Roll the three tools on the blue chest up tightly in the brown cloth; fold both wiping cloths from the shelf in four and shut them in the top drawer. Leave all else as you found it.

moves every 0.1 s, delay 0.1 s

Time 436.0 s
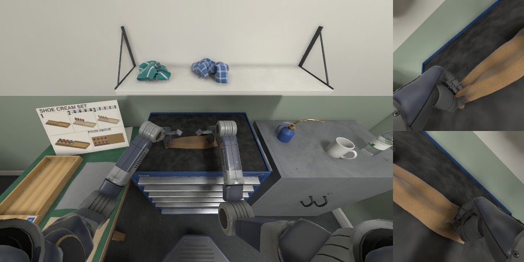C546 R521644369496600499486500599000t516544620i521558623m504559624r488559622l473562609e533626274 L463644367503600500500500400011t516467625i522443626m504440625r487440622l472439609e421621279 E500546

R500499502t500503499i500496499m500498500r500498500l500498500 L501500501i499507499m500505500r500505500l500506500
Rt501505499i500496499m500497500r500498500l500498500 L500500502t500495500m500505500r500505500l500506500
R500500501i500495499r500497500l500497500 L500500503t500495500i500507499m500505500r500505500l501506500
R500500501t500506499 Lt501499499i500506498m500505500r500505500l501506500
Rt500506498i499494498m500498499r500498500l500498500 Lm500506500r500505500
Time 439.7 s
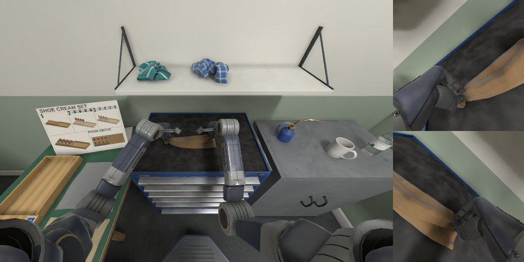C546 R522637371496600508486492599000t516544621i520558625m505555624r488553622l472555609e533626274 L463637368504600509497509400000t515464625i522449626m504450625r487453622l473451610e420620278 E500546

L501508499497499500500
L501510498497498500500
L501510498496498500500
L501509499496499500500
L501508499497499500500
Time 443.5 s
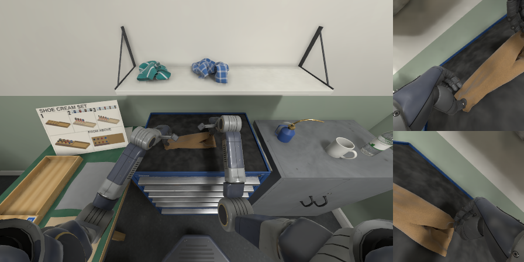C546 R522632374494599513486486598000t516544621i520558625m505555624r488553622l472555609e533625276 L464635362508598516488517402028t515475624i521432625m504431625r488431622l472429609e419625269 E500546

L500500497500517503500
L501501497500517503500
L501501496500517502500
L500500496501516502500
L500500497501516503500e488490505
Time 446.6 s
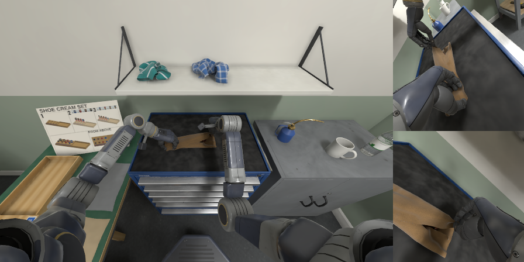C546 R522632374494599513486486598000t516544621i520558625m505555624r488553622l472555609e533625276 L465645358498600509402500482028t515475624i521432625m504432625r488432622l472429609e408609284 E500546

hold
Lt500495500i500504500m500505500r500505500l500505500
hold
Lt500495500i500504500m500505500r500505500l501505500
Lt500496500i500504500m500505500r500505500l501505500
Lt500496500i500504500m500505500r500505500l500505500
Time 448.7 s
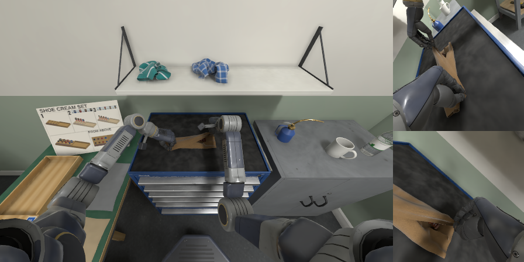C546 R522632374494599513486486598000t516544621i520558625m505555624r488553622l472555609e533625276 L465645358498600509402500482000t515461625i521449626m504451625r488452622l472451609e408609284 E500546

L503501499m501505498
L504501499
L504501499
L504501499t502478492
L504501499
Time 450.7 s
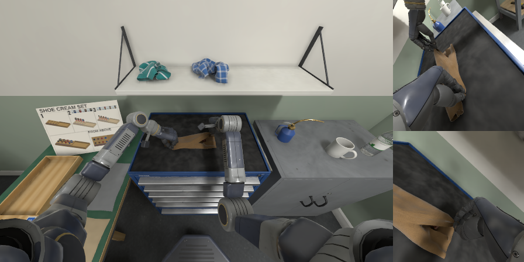C546 R522632374494599513486486598000t516544621i520558625m505555624r488553622l472555609e533625276 L467641359498600509402500482000t515461625i522450625m504451625r488453622l472451609e409606287 E500546

L498483507
L499484509
L499485511
L499487512
L500492507
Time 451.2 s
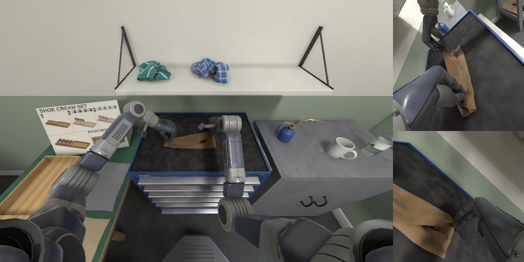C546 R522632374494599513486486598000t516544621i520558625m505555624r488553622l472555609e533625276 L466632365498600508402500482000t515461625i522450625m504451625r488453622l472451609e409600293 E500546

hold
hold
hold
hold
hold
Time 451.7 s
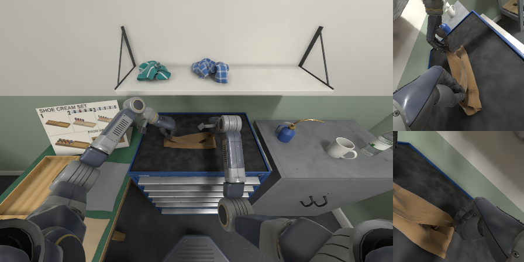C546 R522632374494599513486486598000t516544621i520558625m505555624r488553622l472555609e533625276 L466631366498600509402500482000t515461625i522450625m504451625r488453622l472451609e410599293 E500546

hold
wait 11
R501499498501500500500 L500499499501498496500
R502498498502501500500 L499499499503496492500
R501498498503501501500 L498499498503495491500
R501498499503500501500 L498499498503494491500
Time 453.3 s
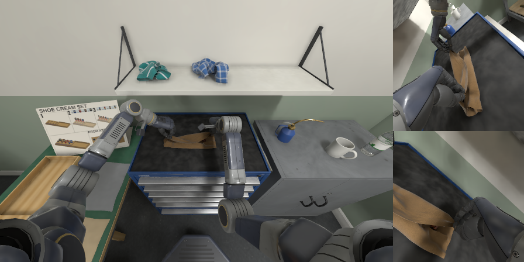C546 R522631374494599516487484598000t516544621i520558625m505555624r488553622l472555609e533626275 L466631366507599512403510478000t515461625i522450625m504451625r488453622l472451609e409603289 E500546

R502498499503500500500 L498499499503494491500
R503498499503501500500 L497499500503495492500
R502498498503501500500 L498499500503495492500t502478492
R502499498503501500500 L498498501503494492500
R502498498502501501500 L497496502503493493500
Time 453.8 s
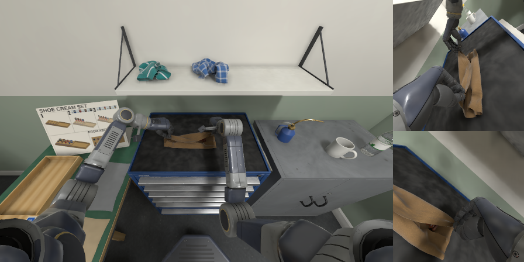C546 R523631374494598521488478597000t516544621i520558625m505555624r488553622l472555609e534627272 L465630367522596519409527468000t515461625i522450625m504451625r488453622l472451609e409611282 E500546

R502498498502501501500 L497495504502492493500m500506497
R502498499503501500500 L497495506502493493500
R502499499503500500500 L496494508503493493500
R502498499503500500500 L495493509503493493500
R502498498502501500500 L496492508502493493500i498510496e500502497
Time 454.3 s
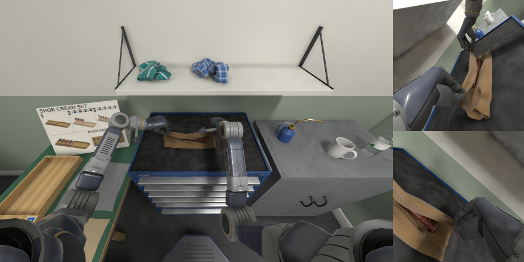C546 R524630374494596526489474596000t516544621i520558625m505555624r488553622l472555609e535629270 L462627371531591527419540458000t515461625i522450625m504451625r488453622l472451609e410615278 E500546

L498495505
R501499499501500501500 L500498501501499499500
hold
hold
hold
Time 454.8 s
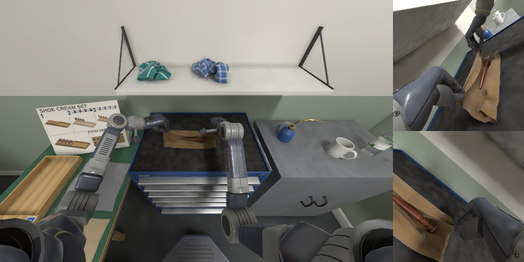C546 R524630374493596527490472596000t516544621i520558625m505555624r488553622l472555609e536629270 L462626373534590529422544455000t515461625i521450625m504451625r488453622l472451609e410615277 E500546

hold
hold
R501500498
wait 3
R501500504499500500500 L501500506499498500500
R502501509498500500500 L501500514499497501500
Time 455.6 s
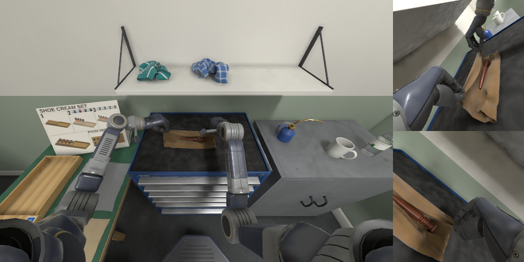C546 R524630375493596527490473596000t516544621i520558625m505555624r488553622l472555609e535629270 L462626374533590529423544454000t515461625i521450625m504451625r488453622l472451609e410615278 E500546

R502502512498501499500 L500501517499497501500
R501503511498501499500 L500502517499497500500
R501504510498500500500 L500503516499497500500
R501504509498501500500 L500504515499496501500
R501504509498501500500 L500504515498496501500
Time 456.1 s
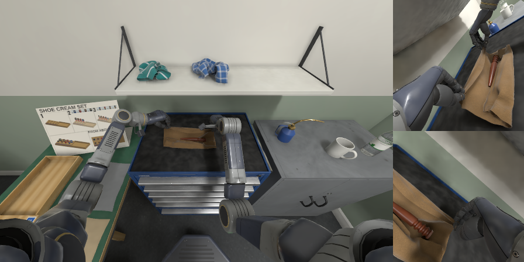C546 R524632381494597522491478597000t516544621i520558625m505555624r488553622l472555609e534625276 L462628384531591528425541448000t515461625i521450625m504451625r488453622l472451609e412611285 E500546

R502504509498501500500 L500505515498497501500
R502505509497501500500 L501507514498497501500
R501507508497500500500 L501509513498497501500
R501507508497500500500 L500511512498497501500
R501508507497501499500 L500511511498497501500
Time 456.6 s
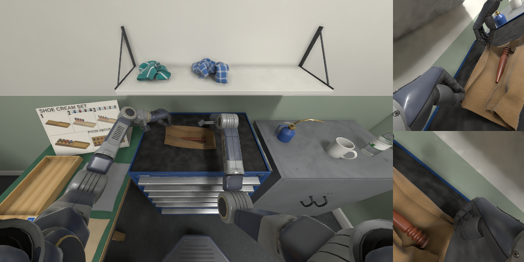C546 R524636386495599516492483598000t516544621i520558625m505555624r488553622l472555609e533622281 L461633392528593525428538442000t515460625i521450625m504451625r488453622l472451609e415607291 E500546

R501508506497501499500 L501512510498497501500t502478492
R501509506497500500500 L500513509498497501500
R501509506498500500500 L500513508499498501500
R501508504498501500500 L501512507499498501500
R501505501 L501508503
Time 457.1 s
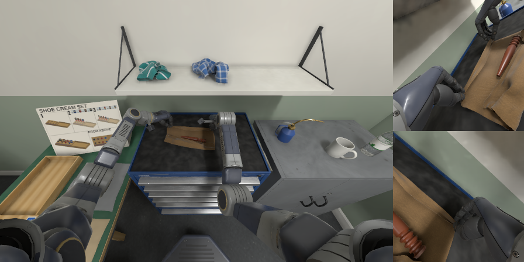C546 R524641390496599511493489599000t516544621i520558625m505555624r488553622l472555609e533619285 L461641398526594523430534438000t515460625i521450626m504451625r488453622l472451609e420605295 E500546

hold
R501499499500500500500 L500499498
hold
hold
R501500500499501500500i500493498m500498500 L501500500499497501500
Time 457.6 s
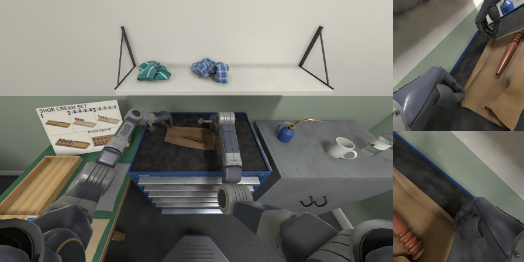C546 R525642390496599510493489599000t516544621i520558625m505555624r488553622l472555609e533619285 L461642398525594523430534437000t515460625i521450626m504451625r488453622l472451609e420605295 E500546

R501501501499502500500t500500499i500499499m500503501r500506501l499506500 L501501501498494502500t501488495i499502498m500498499r499493501l498494501e497496501
R501501501499503500500t499485502i501509500m499513501r500511500l498514501 L501501500498494502500t500507499i500485502m500488500r499484501l498483502
R500501500499503500500t499476503i501517500m500514500r500521500l500520500 L501500500498494502500t500520499i500477500m500477500r499475500l500476500
R500501500499503500500t499477503i500517501m500516501l501514500 L501501500498494502500t501522499i500477500r500481500
R500501501498503500500r500512500l501509499 L501500500498495502500t500517500i500484498m500486500r501491499
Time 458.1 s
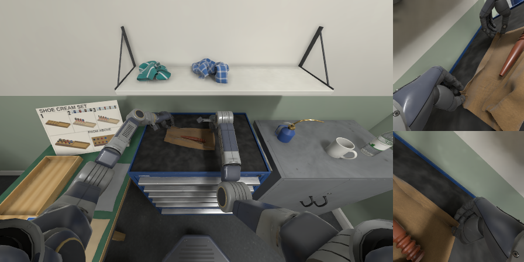C546 R525643391496600508498492600032t515524624i521572625m504569625r488571622l472573610e532618286 L461643399520596522437529428028t515475624i521432627m504431625r486430622l471429610e419604295 E500546

Ri500503500l501505499 Li500493499m500493500r501494499l501493499
Rt500498500 L501500498500499501500t500505500i500498499
Lt500505500
hold
hold
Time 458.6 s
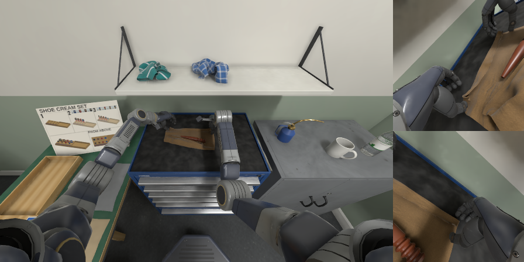C546 R524643391496600507500493600042t515519624i521575625m504575626r488576622l472578609e532617287 L461643399517596521438528426042t515482624i521425625m504424625r487424622l472422609e418604295 E500546

L501501499
Lt500504501
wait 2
R500500500 L503498495498496501500
R499500500 L505495492497491502500
R498500500 L507495490497490502500t501502500
R497499500 L509497489496491502500t500499500
